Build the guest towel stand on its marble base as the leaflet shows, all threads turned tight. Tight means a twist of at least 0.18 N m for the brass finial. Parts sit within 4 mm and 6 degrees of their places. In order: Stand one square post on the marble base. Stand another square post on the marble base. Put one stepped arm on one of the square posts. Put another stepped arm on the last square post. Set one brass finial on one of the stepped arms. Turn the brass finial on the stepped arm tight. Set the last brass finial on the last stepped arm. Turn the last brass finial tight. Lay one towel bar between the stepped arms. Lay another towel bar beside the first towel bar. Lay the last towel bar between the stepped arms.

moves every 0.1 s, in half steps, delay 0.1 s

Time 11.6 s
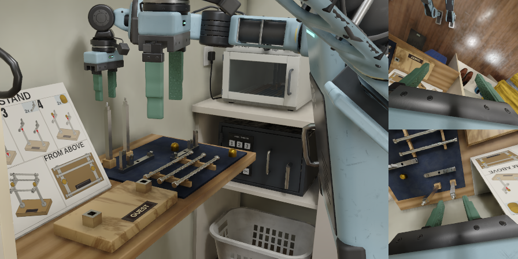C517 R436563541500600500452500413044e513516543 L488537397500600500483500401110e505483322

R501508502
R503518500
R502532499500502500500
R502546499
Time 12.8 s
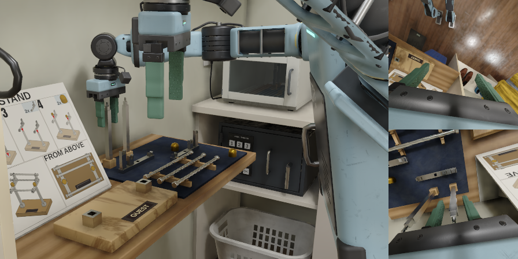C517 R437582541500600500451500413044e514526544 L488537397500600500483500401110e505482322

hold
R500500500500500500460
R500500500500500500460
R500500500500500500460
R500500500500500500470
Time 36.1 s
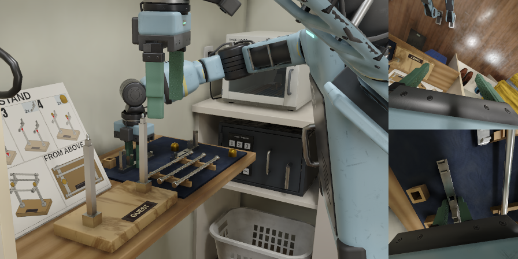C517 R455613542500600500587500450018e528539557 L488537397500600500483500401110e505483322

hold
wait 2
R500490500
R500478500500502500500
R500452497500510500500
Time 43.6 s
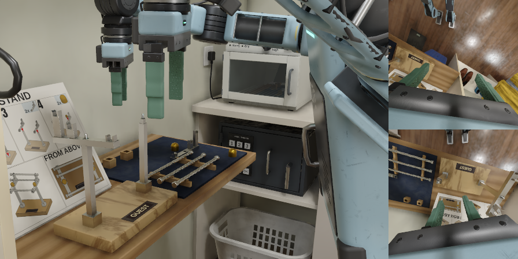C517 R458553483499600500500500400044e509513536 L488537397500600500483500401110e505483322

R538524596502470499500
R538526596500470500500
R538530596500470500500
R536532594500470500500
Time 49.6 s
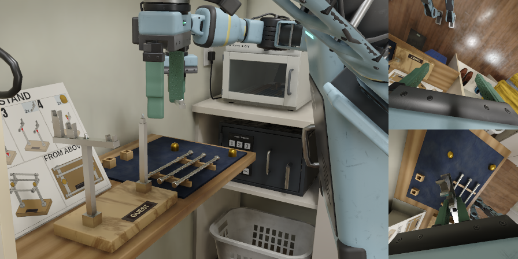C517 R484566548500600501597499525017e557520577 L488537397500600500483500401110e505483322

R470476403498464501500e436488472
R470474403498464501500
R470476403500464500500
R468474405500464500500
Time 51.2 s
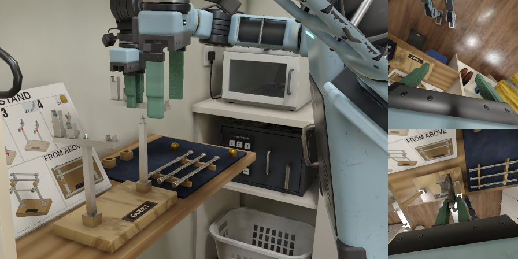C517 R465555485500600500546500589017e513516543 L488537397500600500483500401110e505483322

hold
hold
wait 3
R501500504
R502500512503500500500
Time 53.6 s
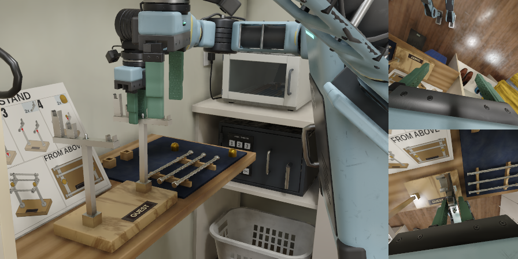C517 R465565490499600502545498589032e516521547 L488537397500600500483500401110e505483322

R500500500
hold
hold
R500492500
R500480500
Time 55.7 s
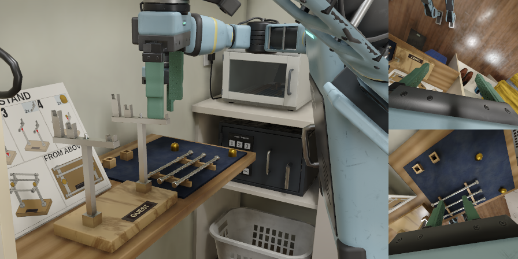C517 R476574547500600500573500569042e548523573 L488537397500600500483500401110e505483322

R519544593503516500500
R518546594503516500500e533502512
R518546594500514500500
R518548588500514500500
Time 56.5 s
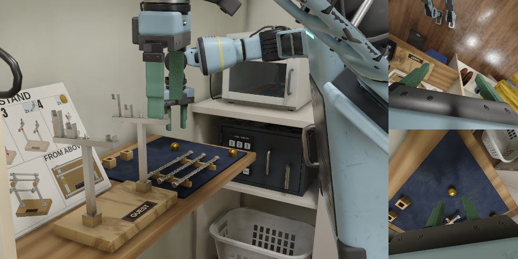C517 R483597581501600500586500551042e559528577 L488537397500600500483500401110e505483322

R500526500
R500514500500502500500
hold
hold
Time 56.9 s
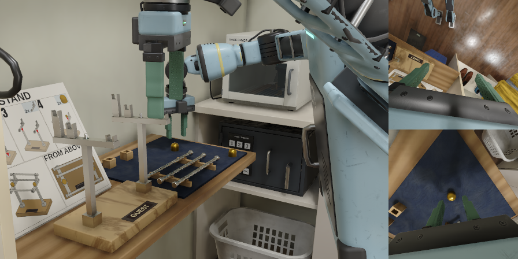C517 R483603581500600500587500550042e559531576 L488537397500600500483500401110e505483322

hold
R499506498
R496514498
R495528497
R495538497500498500500
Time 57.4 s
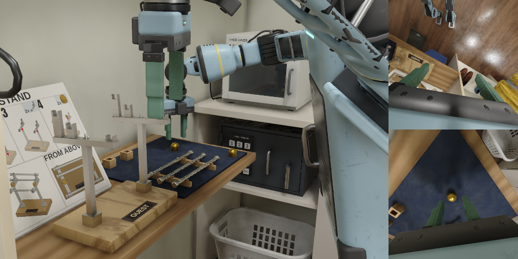C517 R483604581500600500587500550042e558531576 L488537397500600500483500401110e505483322

R497536500
R500528500
R500516500
R500510500
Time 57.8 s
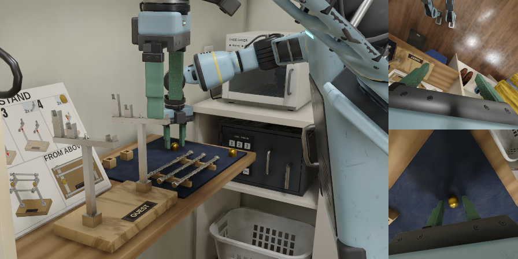C517 R482611581500600500586500551042e556534575 L488537397500600500483500401110e505483322

hold
hold
R500500500501500502460
R500500500501500502460
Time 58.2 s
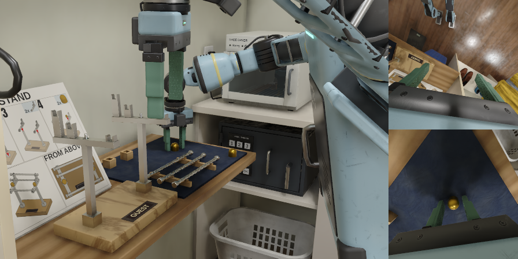C517 R482613581500600500586500551042e556535574 L488537397500600500483500401110e505483322

R501500502500500500460
hold
hold
hold
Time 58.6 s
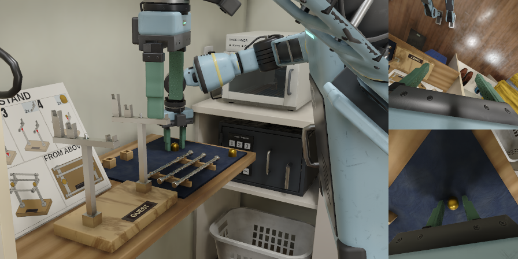C517 R482613581500600500586500551042e556535574 L488537397500600500483500401110e505483322

R499500498500500500466
hold
hold
hold
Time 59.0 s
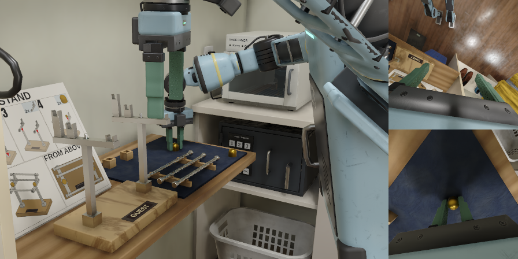C517 R482613581500600500586500551025e556535574 L488537397500600500483500401110e505483322

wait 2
R500490500
R500476500
R500450497500494500500e508474506
R501426489500488500500e510466510
R500410469499480498500
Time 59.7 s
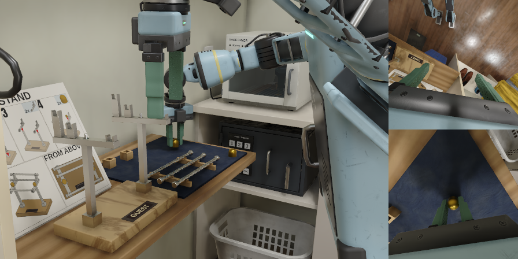C517 R482607581500600500585500552025e557532575 L488537397500600500483500401110e505483322

R504416445499476498500
R503426422499478498500
R507440408499478498500
R507450401499478498500
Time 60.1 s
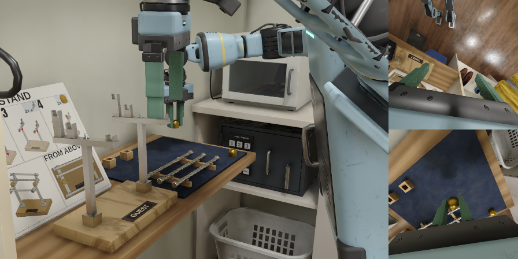C517 R483589570500600500576500565025e560526577 L488537397500600500483500401110e505483322

R505452400499478498500
R505452400497478500500e476486493
R508454400497480500500e472484492
R508454400499480498500
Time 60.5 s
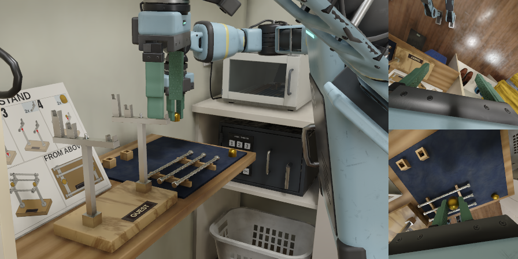C517 R485578548500600500564500577025e557524576 L488537397500600500483500401110e505483322

R505454400499478498500
R503454399499478498500
R500456399499478498500
R491456398497478500500
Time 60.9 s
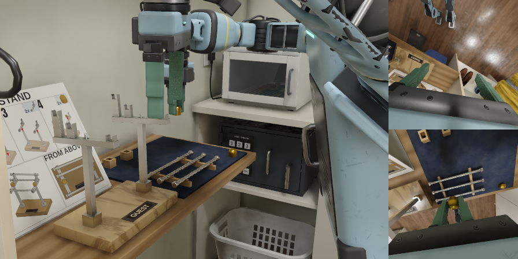C517 R486568526501600500551499586025e547522572 L488537397500600500483500401110e505483322

R486458398497478500500e428480456
R479462398499478498500e423478447
R471464402499478498500e422480437
R463468401497478500500e424482430
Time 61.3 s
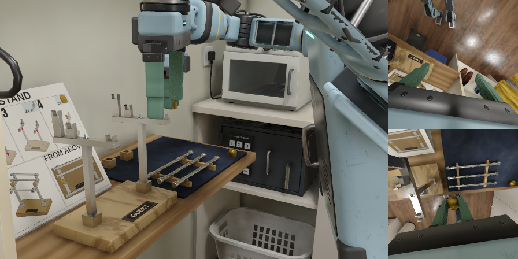C517 R483559504502600500535500594025e531518563 L488537397500600500483500401110e505483322

R455470405498478501500
R449476407500478500500
R443474409498478501500
R439478410498478501500
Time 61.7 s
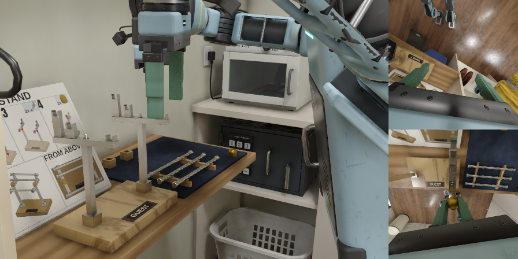C517 R474553483503600500519500598025e515515546 L488537397500600500483500401110e505483322

R436482413498478501500
R433482415498480501500e461478400
R433482418498480501500
R433482418500480503500
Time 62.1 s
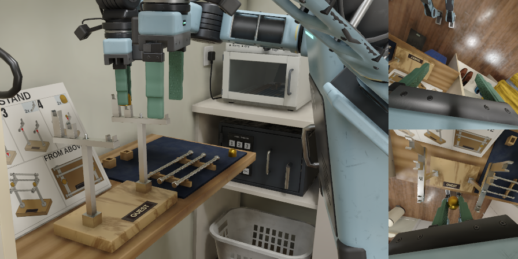C517 R460548463503600499503501600025e504511524 L488537397500600500483500401110e505483322

R436488423500480503500
R455504446498484501500
R478526477498490501500
R492528496
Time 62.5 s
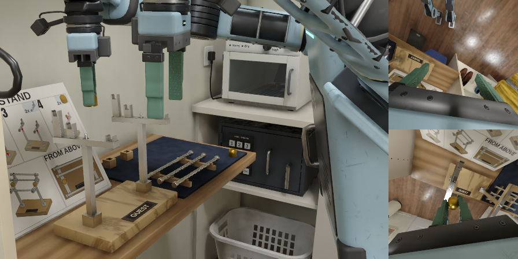C517 R448546447504600499488501599025e500508501 L488537397500600500483500401110e505483322

R497516503
hold
hold
hold
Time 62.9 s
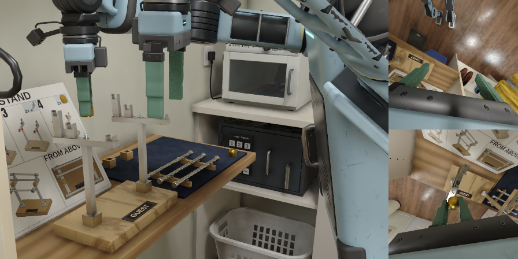C517 R447550447503600498486502599025e500510501 L488537397500600500483500401110e505483322

hold
hold
R500500500
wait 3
R499504498501500502500
R496510498
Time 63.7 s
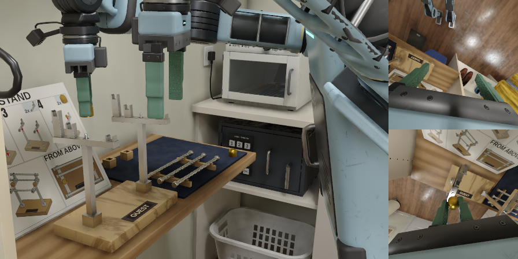C517 R447550447503600499487502599025e500510501 L488537397500600500483500401110e505483322

R496520498501500502500
R496528498500500503500
R499530498
R498528501
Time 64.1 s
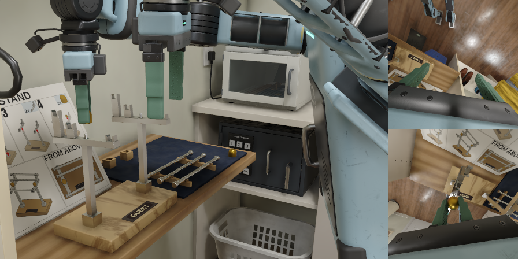C517 R446554446501600499486501599025e500512500 L488537397500600500483500401110e505483322

R500520500
R502514499
R502508499
R500504500
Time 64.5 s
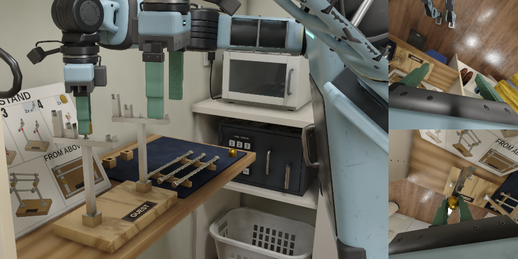C517 R446559446501600499486501599025e500515501 L488537397500600500483500401110e505483322

hold
R500500500
hold
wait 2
R500504500e500494500
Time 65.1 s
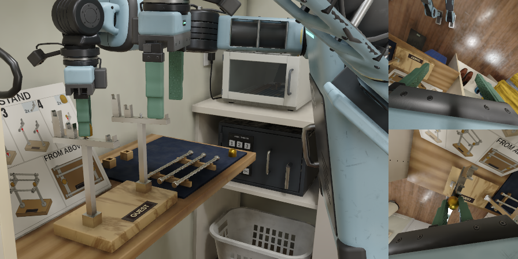C517 R446560446501600499486501599025e500516501 L488537397500600500483500401110e505483322

R500508500500506500500
R500506500502544499500
R500504500502586499500
R501504502502606499500
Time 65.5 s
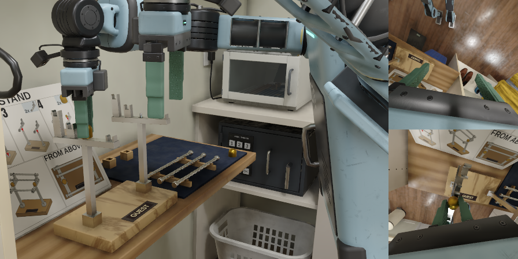C517 R446561446501600499509501600025e500515501 L488537397500600500483500401110e505483322

R501504502502610499500e498500504
R500504500502610499500
R500504500502610499500
R500504500502610499500e501500502
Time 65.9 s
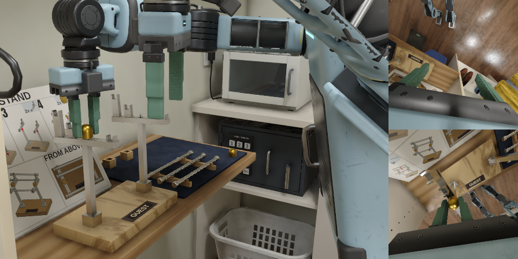C517 R446561446501600500579499562025e500515501 L488537397500600500483500401110e505483322

R500504500502610499500
R501504502502610499500
R500504500502610499500
R500504500502610499500e500500503
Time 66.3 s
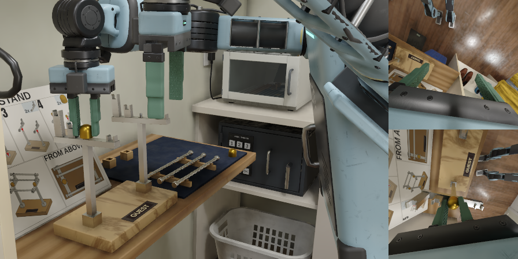C517 R446561446501600500599499485025e500516501 L488537397500600500483500401110e505483322

R502504499502610499500
R502504499502610499500
R500504500502610499500
R500504500502610499500e501498502
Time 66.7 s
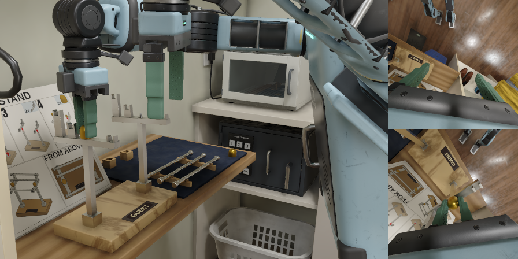C517 R447561446501600499556499417025e499516502 L488537397500600500483500401110e505483322

R500504500502610499500
R499504498502610499500
R499504498502608499500
R499504498502610499500e500500500
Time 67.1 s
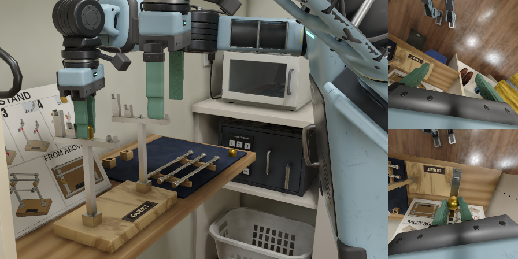C517 R447561446502600499477500403025e500516501 L488537397500600500483500401110e505483322

R500504500502610499500
R500504500502610499500
R499504498502600499500
R499504498500562500500
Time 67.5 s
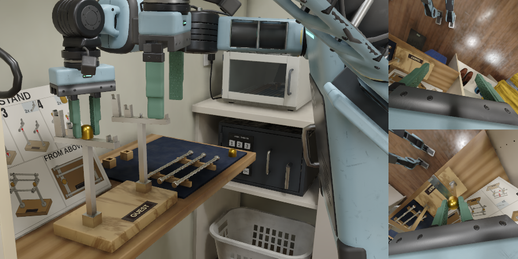C517 R447561446501600499414501450025e500516501 L488537397500600500483500401110e505483322

R500504500500522500500
R500504500500504500500
hold
R500504500500500500510
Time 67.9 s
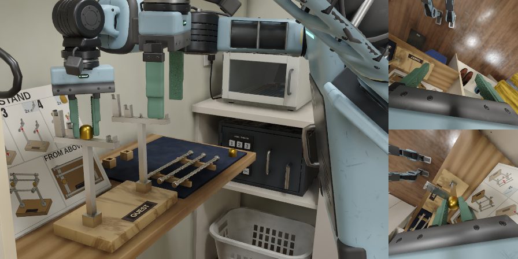C517 R447561446501600499406501467025e499517501 L488537397500600500483500401110e505483322

R500504500500500500508
hold
hold
R500494500500496500500
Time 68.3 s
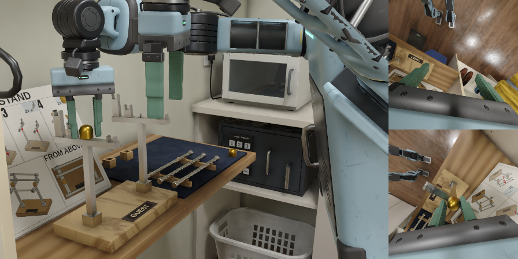C517 R446561446501600499406501467033e499517501 L488537397500600500483500401110e505483322

R500466500500484500500e502474499
R498442501498464501500
R498454501498434501500
R500484500500410500500
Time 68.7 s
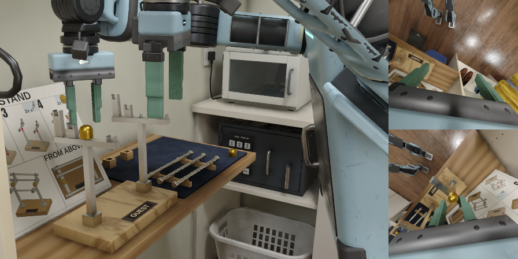C517 R446553446501600499414500449033e500513501 L488537397500600500483500401110e505483322

R500500500498398501500
R500502500498394501500e501498502
R501502502498396501500
R500498500498396501500
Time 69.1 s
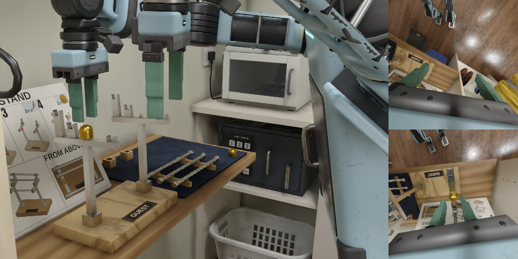C517 R447552446501600499474500404033e500512500 L488537397500600500483500401110e505483322

R500502500498394501500
R499500498498394501500e500496500
R498500501498394501500
R498500501498396501500
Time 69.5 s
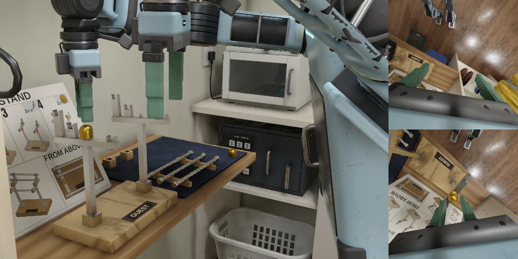C517 R446552446501600499550499413033e500512500 L488537397500600500483500401110e505483322

R500500500498394501500
R502500499498394501500e500496500
R500500500498394501500
R500500500498394501500
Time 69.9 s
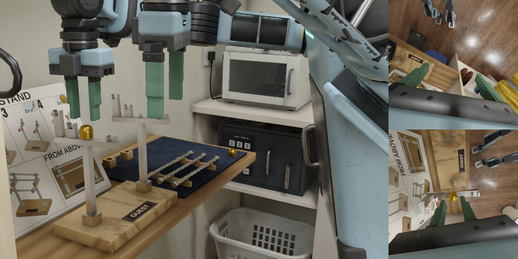C517 R447552446501600499597498476033e500512500 L488537397500600500483500401110e505483322

R500502500498396501500
R500500500498394501500
R500500500498394501500e501494502
R500500500498396501500
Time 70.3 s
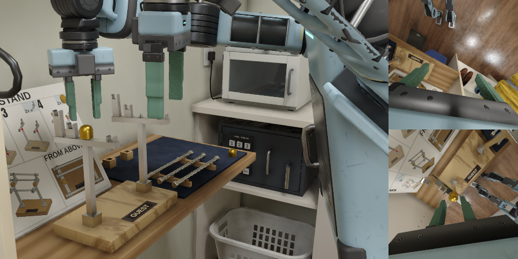C517 R446552446502600499585499552033e500512500 L488537397500600500483500401110e505483322

R500500500498396501500
R500500500498394501500
R500500500497394503500
R500506500497400503500e501498504
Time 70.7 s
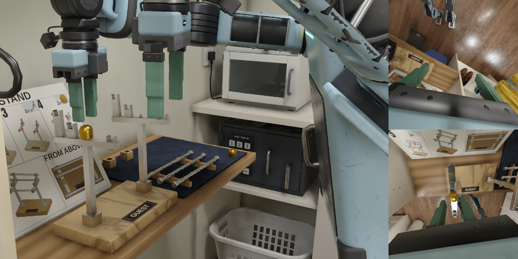C517 R446552446501600499523500597033e500512500 L488537397500600500483500401110e505483322

R501530502498422501500
R500550500500450500500
R502544499500476500500
hold
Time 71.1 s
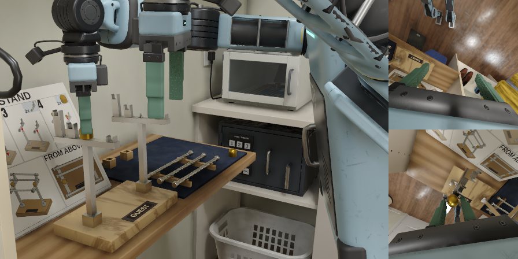C517 R447560446502600499473501596033e500515501 L488537397500600500483500401110e505483322

hold
R500500500500500500467
R500500500
hold
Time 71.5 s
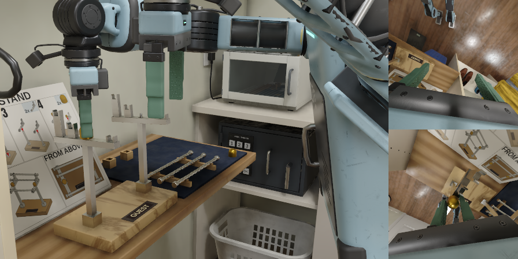C517 R447560446501600499471501596026e500516501 L488537397500600500483500401110e505483322

hold
hold
hold
R500500500502544499500
R500500500502586499500
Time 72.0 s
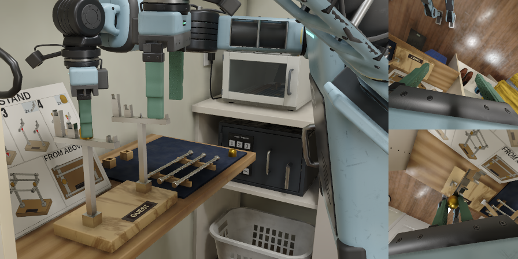C517 R447560446501600499475501597025e500516501 L488537397500600500483500401110e505483322

R500500500502600499500
R500500500502602499500e500496503
R500500500502604499500
R500500500502604499500
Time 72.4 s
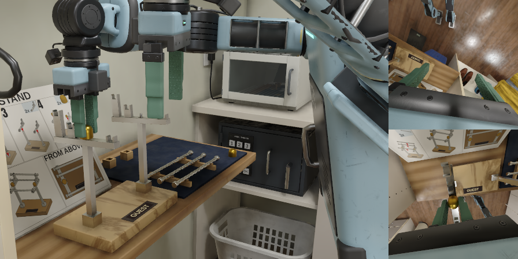C517 R447560446501600499549500587025e500516501 L488537397500600500483500401110e505483322

R500500500502602499500
R500500500502602499500e502498499
R500500500502604499500
R500500500502602499500
